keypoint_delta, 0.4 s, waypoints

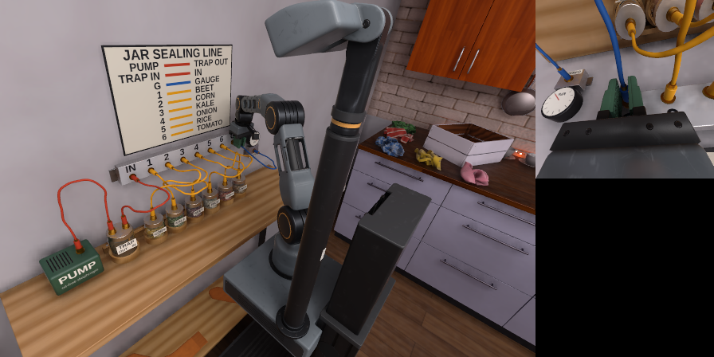R -79 509 1094, -12 99 11, -65 0 -76, 14. Base. Camera 757, 5 53 85, 99 -10 0

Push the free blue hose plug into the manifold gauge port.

R495500504490500491508500512 B500500500
